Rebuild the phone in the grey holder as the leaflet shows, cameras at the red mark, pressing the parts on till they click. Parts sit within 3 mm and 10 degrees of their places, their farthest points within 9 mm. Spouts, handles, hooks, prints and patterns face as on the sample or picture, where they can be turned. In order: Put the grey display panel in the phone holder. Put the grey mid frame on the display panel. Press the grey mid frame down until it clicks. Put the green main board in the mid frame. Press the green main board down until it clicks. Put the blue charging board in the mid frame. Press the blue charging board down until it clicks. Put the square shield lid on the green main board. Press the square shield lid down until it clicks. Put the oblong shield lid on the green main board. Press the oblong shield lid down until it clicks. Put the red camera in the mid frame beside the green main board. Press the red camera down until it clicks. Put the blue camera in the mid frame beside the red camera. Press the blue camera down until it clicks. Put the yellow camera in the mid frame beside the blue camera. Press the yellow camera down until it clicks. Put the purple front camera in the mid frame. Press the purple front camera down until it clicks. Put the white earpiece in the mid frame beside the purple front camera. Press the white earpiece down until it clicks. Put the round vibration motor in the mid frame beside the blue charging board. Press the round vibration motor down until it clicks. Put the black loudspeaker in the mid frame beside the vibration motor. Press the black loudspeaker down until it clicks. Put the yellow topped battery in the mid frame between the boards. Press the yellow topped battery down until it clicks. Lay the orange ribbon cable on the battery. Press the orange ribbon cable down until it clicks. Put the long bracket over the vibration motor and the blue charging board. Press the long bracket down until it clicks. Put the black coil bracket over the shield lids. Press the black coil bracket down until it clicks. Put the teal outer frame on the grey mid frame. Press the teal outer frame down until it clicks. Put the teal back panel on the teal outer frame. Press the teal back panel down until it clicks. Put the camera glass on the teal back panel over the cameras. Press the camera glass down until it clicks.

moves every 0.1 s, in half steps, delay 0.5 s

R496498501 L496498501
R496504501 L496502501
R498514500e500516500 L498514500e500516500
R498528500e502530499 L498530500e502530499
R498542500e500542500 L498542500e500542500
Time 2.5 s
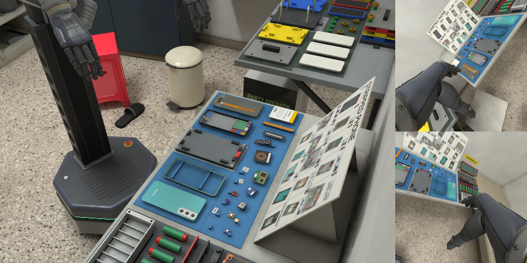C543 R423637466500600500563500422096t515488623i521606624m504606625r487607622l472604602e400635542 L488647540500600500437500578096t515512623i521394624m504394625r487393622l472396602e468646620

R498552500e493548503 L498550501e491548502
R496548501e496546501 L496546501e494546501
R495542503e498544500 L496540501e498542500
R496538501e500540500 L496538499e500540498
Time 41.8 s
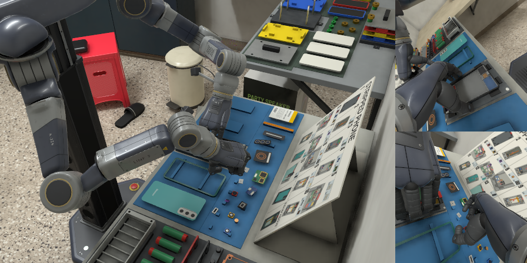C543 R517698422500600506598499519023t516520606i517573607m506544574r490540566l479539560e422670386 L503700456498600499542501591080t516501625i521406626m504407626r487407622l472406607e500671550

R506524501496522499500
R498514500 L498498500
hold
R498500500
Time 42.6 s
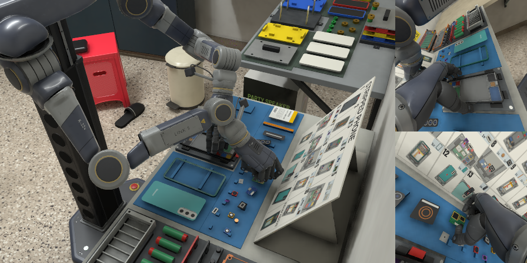C543 R537706423502600499589498455023t516520606i517573607m506544574r490540566l479539560e443667398 L505699455491599496511505599083t515502625i521404626m504404626r487404621l473407608e495676553

Lt557438478i504465483m500466494r498477494l495487494
Lt538420459i505464476m501457485r497466488l491478487
Lt499425455i503475480m501466482r496462478l489476482
Lt483452469m501483488l492482484
R498498500 Lt481477485m500491491r498492493l496494494
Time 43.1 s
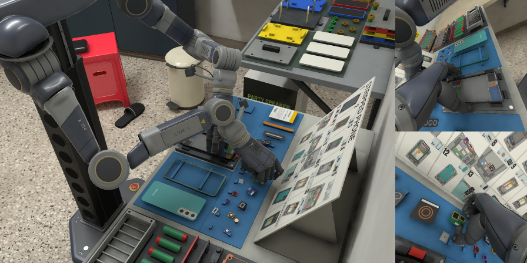C543 R537706423502600499589498455023t516520606i517573607m506544574r490540566l479539560e443667398 L505699455491599496512505599083t518501625i521403625m504403626r487404621l473407608e495676553

Lt492496499i497509510m500502501r500502502l499498497
Lt496512508i491539527m499538518r501527517l500506505
Lt491527513i490572529m500587506r504570515l505539516
Lt480540509i494580516m501594470r506594479l513573499
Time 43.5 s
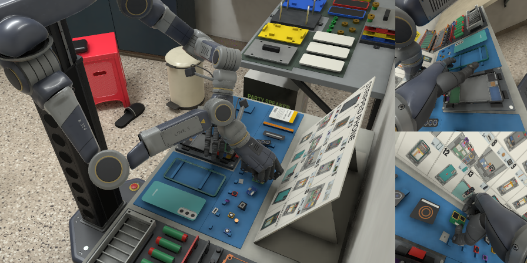C543 R537706423502600499589498455023t516520606i517573607m506544574r490540566l479539560e443667398 L505699455491599496512505599045t576420589i526362602m504358613r484368610l465387596e495676553

Lt468546497i499553502m502563450r506572452l515572469
Lt475533495i501524497r503531454l506542459
Lt486517496i501506499l504509471
Lt495505498i500503499m501500497r500501493l503499489
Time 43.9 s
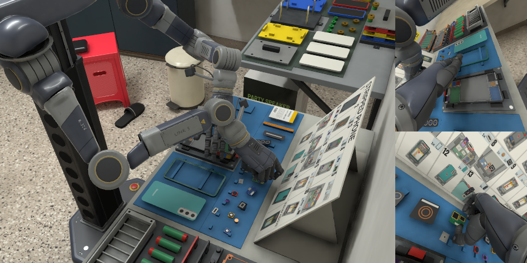C543 R537706423502600499589498455023t516520606i517573607m506544574r490540566l479539560e443667398 L505699455491599496512505599020t557401579i523369610m504361614r483365607l461381590e495676553

L498500501t497503497m500500498r500500495
R498506500 L495506503i500504499m500500499l501500498
R498512501 L495512503i501504499
R498516501 L495516503
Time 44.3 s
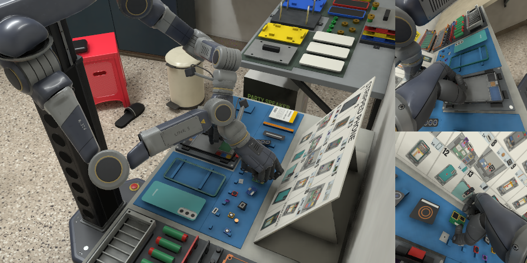C543 R537706423502600499589498455023t516520606i517573607m506544574r490540566l479539560e443667398 L505699455491599496512505599000t528449584i516446626m506456578r490460575l475462571e495676553

R498514500 L495520505i500501500
R498508500 L497520505
L499518504
L499526506
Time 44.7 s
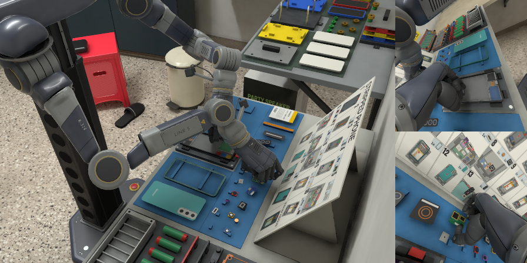C543 R537706423502600499589498455023t516520606i517573607m506544574r490540566l479539560e443667398 L505699456491599496512505599000t521455580i517449625m506456574r490460566l477461560e494676553

L498530508
L498530508
Li500497501
hold
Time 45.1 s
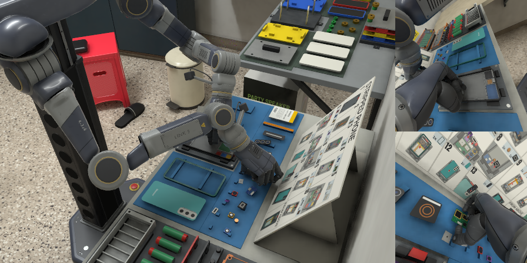C543 R537709423502600499589498455023t516520606i517573607m506544574r490540566l479539560e442668399 L504703456491599495512506599000t521456580i517453624m506457574r490460566l478461560e492678554

Li499497501
hold
Li499496501
hold
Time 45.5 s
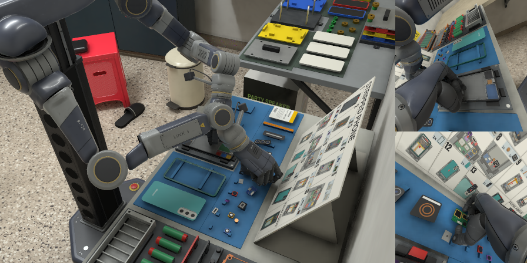C543 R537709423502600499589498455023t516520606i517573607m506544574r490540566l479539560e442668399 L504703456491599493511508599000t521456580i517454624m506457574r490460566l478461560e490679554

L499530506i499496501
R502500500
hold
R502500500
hold
Li499495502
hold
Rt501505500i500495500
Li499495501
Li499495501
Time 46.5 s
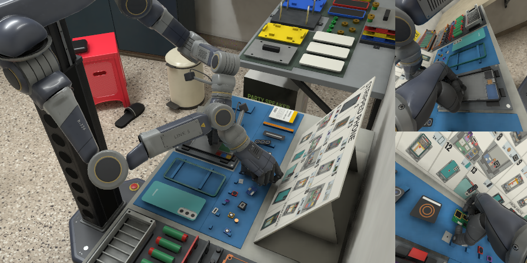C543 R537709423502600499589498455023t516520606i517573607m506544574r490540566l479539560e443668399 L504703456491599493511508599000t521456580i518454624m506457574r490460566l478461560e490679554

Rt500499500i500499500
Rt500501499i501498499m500500499r500500499l500500499 Li498491503
Rt500502499i501497499m500500497r500500497l501500497 Li498490503
R500494500t500504499i501496499 L500524508i499495502
R500486500i500496499m500500497r500500497 L499512506
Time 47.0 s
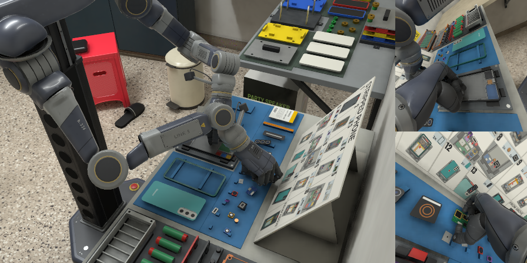C543 R537709423502600499589498455018t517523606i517570607m506544574r490540566l479539560e443668399 L504703456491599493511508599000t521456580i517453624m506457574r490460566l478461560e490679554

R500472502i500496499m500500497r500500497l500500498 L505494505e516488502
R494456507t500504499i500496499m500500497l500500498 L517472508
R480454524m500500497r500501497l500500498 L539462517i499500500
R460468548i501495499m500500497l500501498e501500504 L567474530i500502499
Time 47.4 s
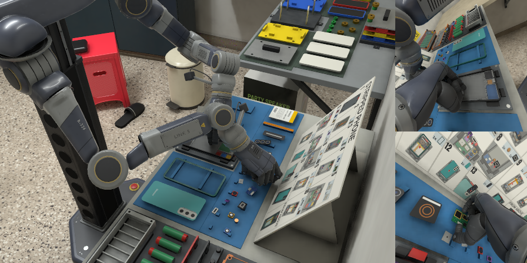C543 R537709423502600499589497455018t517523606i517569607m506544573r490540565l479539559e443668399 L504703456491599493511508599000t521456580i517452624m506457574r490460566l478461560e490679554

R447486568e498508510 L589490539i500503499
R441496577m500500497r500501498l501501498e496516516 L599498542
R441500577e499518522 L592500538i500501500
R442502573m500500497r500501498l500501498e501516523 L577498530
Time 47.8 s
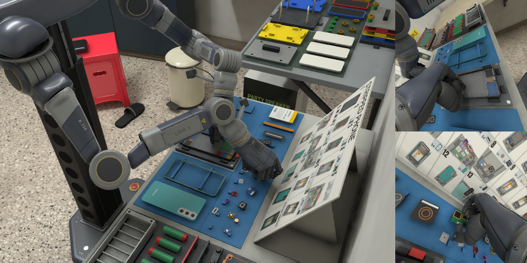C543 R537704424502600499589498455017t517524606i517568607m506544569r490540561l479539556e444667398 L506701458491599496512505599000t521456580i517449625m506457574r490460566l478461560e494676554

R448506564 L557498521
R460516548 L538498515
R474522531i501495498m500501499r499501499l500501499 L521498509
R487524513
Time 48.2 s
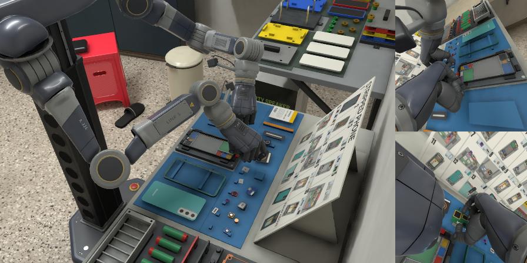C543 R527699437502600499589497455017t517524607i517568608m506544566r490541559l479540554e443669400 L524697465491599496512506599000t521456580i517452625m506457574r490460566l478461560e498671557

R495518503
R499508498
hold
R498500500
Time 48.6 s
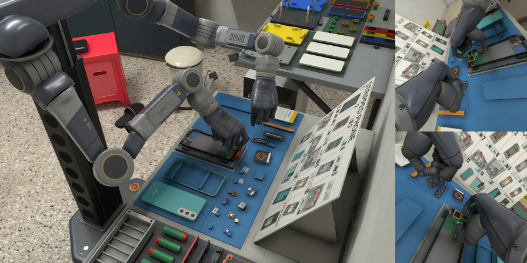C543 R517701451502600499589497455017t517524607i517568608m506544563r490542557l478541552e443673405 L538697471490599496512506599000t521456580i517452625m506457574r490460566l478461560e502666556

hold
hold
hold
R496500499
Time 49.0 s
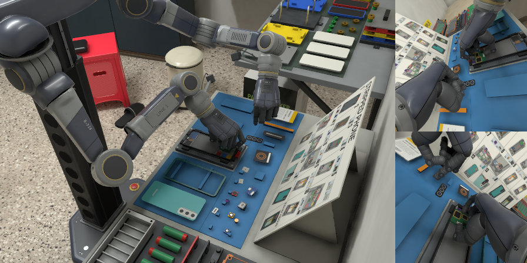C543 R515705452502600499589498455017t517524607i518568608m506545563r490543556l478542551e441674406 L539697471491599496512505599000t521456580i517452625m506457574r490460566l478461560e503666556

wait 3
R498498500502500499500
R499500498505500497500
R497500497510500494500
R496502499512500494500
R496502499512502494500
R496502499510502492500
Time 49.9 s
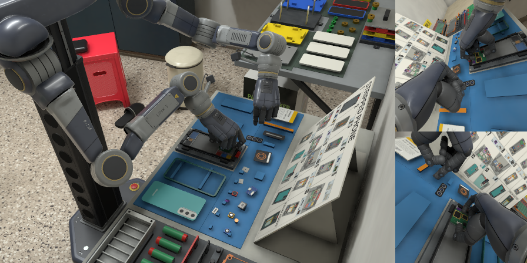C543 R515705452502600499589498455017t517524607i518568608m506545563r490543556l478542551e441675406 L539697471491599496512505599000t521456580i517452625m506457574r490460566l478461560e503666556

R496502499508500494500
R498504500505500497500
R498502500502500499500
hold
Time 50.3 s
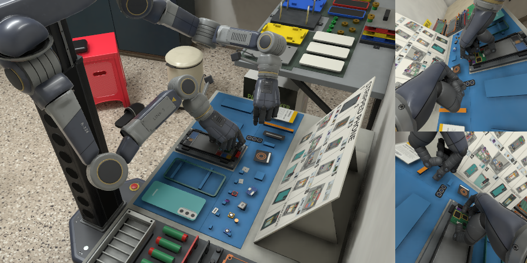C543 R515705452505600505589498455017t517524607i518568608m506545563r490543556l478542551e438677405 L539697471491599496512505599000t521456580i517452625m506457574r490460566l478461560e503666556

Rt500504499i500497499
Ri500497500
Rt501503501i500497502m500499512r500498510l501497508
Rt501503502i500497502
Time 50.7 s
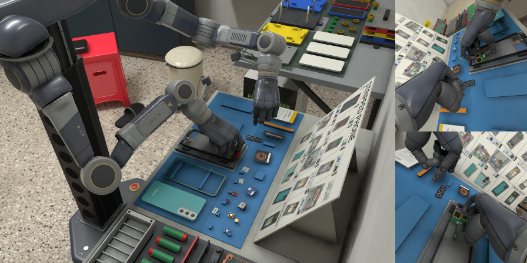C543 R515706452509599510589497454017t517524607i518568608m506545563r490543556l478542551e434679405 L539697471491599496512505599000t521456580i517452625m506457574r490460566l478461560e503666556

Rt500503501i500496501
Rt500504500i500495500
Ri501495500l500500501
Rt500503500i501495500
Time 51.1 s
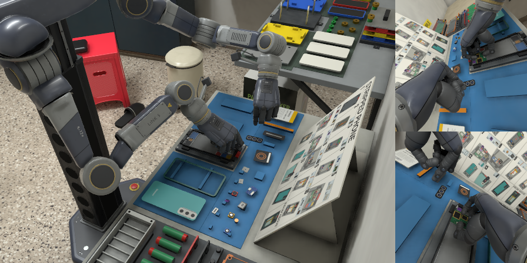C543 R515706452509599511589497454009t517530605i518562606m506545563r490543556l478542551e433679405 L539697471491599496512505599000t521456580i517452625m506457574r490460566l478461560e503666556

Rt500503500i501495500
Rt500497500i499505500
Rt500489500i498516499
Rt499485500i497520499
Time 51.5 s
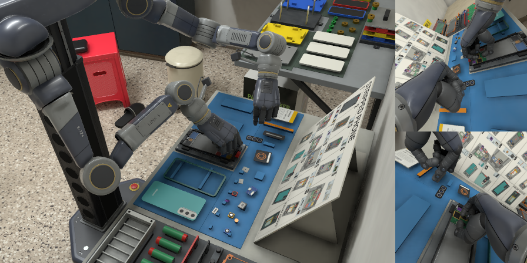C543 R515706452509599511589497454002t517533606i518558608m506544574r490541566l479539559e433679405 L539697471491599496512505599000t521456580i517452625m506457574r490460566l478461560e503666556

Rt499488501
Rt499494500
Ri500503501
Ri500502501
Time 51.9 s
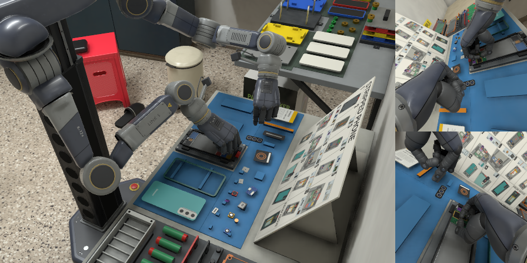C543 R515706452509599511589497454000t518536606i519554608m506544574r490541566l478539560e433679405 L539697471491599496512505599000t521456580i517452625m506457574r490460566l478461560e503666556

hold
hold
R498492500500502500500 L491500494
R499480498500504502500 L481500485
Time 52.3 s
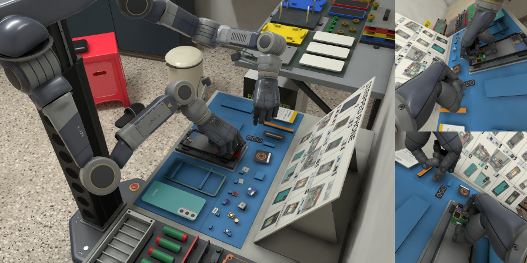C543 R515706452509599511589497454022t517521607i517573607m506544575r490541566l478539560e433679405 L539697471491599496512505599000t521456580i517452625m506457574r490460566l478461560e503666556

R504472484498506501500i500499500 L467500476
R510474465495508503500 L455502465
R518482441495510503500 L441504453
R523492421495512503500 L432504447
R527498410495514505500e500482473 L436504450e498508481
R530500406495514505500e504478474 L446502459
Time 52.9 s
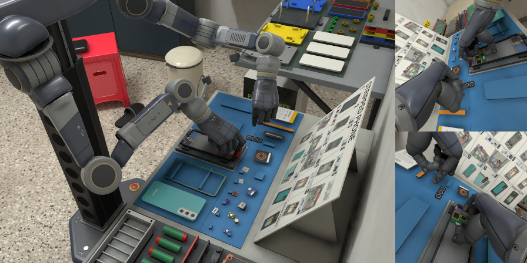C543 R515704452509599510588497453023t516521606i517575608m506544575r490541566l478539560e435678405 L537697469491599496512505599000t521456580i517452625m506457574r490460566l478461560e502667556

R530498408493514503500e504480476 L462502471
R526500414493512503500 L474500480
R521504427495512503500 L486500491
R517510444495512503500
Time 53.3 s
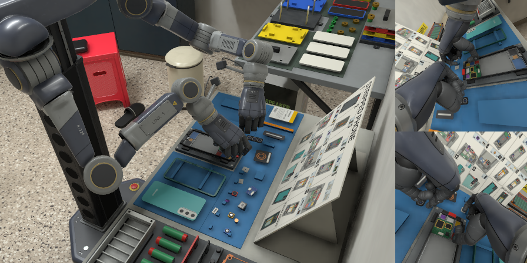C543 R519700440507600506584497446023t516521606i517574608m506544575r490541566l478539560e436676402 L526698460491599496512505599000t521456580i517452625m506457574r490460566l478461560e501670552

R509518469495508503500
R502520490498506501500 L498498501
R498514500
hold
